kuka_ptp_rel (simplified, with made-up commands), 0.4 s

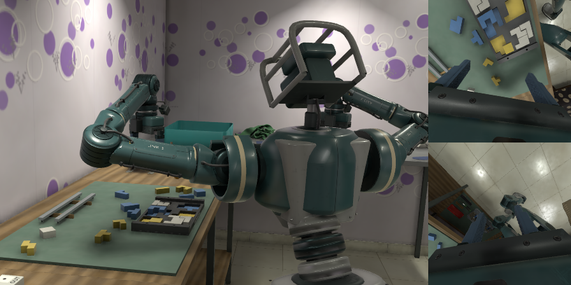R joints 115 64 -80 117 -64 113 -69, 341 -271 221, -1 0 -100, -78 -62 0, 57. L joints 164 81 -131 117 116 -115 -28, 300 379 219, -2 -1 -100, -91 -41 2, 110. Torso joints 263. Base. Camera -1046 646 499, 93 -33 -17, -33 -94 3

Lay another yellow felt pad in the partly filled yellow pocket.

R: PTP_REL {A1 0.05, A2 -0.08, A3 0.01, A4 0.03, A5 0.05, A6 0.01, A7 0.12}
L: PTP_REL {A1 0.04, A2 0.13, A3 0.01, A4 0.00, A5 -0.06, A6 -0.08, A7 -0.05}
SET_base({forward -1.9, left 13.3, turn_left -5.60})
